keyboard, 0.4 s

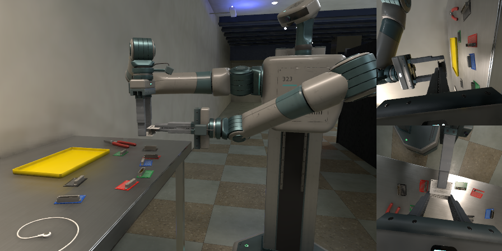R -143 159 849, 1 100 0, -12 0 -99, 59. L -97 148 843, -99 0 12, 0 100 0, 0. Camera 274, 0 17 99, 100 0 0

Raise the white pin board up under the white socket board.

R> x12 L> a3 f1 w1 x1
